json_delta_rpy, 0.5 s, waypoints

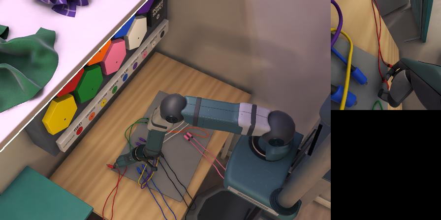R 601 172 12, 39 -30 -87, 61 79 0, 2, tips 18 33 107, 19 56 108, 7 44 65. Base. Camera 95 681 1493, 27 -48 -83, -86 -51 1

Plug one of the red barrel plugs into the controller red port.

{"arm": {"position": {"x": -14.5, "y": 8.7, "z": 98.4}, "rotation": {"roll": -4.1, "pitch": 1.4, "yaw": 5.1}, "grip": 0.00, "thumb": {"thumb_x": 0.0, "thumb_y": 10.8, "thumb_z": -6.5}, "index": {"index_x": 2.8, "index_y": -15.5, "index_z": -9.4}, "middle": {"middle_x": 0.0, "middle_y": 1.0, "middle_z": -2.0}}, "base": {"forward": 0.4, "left": 0.0, "turn_left": 0.0}}
